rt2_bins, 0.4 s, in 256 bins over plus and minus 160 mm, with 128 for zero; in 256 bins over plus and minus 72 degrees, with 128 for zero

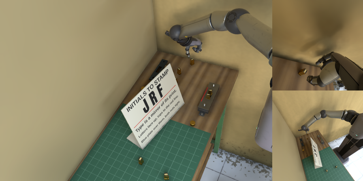R 499 -467 80, -1 1 -100, -55 -84 0, 25, tips 13 13 104, 13 66 105, 6 36 62, -8 34 56. Base. Camera 136 542 1023, 40 -54 -74, -87 -47 -13

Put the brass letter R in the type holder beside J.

0 128 127 116 128 128 129 175 128 128 128 128 128 128 128 128 128 128 128 128 128 128 128
